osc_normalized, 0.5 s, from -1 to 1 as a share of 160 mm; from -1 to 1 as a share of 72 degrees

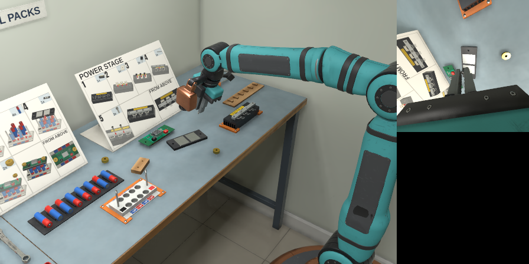R 515 408 137, 24 22 -95, -77 -56 -32, 8. Camera -718 566 850, 83 -10 -55, -13 -99 -1

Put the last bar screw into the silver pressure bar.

[0.370, -0.602, -0.025, -0.170, -0.019, 0.424, 1.00]
